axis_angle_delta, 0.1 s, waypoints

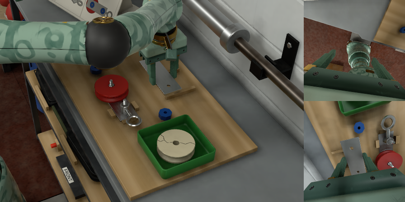R 558 -273 85, 4 0 -100, -100 7 -4, 50. L 316 146 201, 0 0 -100, 0 -100 0, 110. Camera 14 -1127 909, 38 64 -67, 86 -50 2

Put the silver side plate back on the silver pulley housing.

right position: -4.9 1.7 -0.4; rotation: 0.49 0.79 0.37 0.7; gripper: 3.9
left position: 0.0 -0.1 0.0; rotation: 0.20 -0.98 0.01 0.1
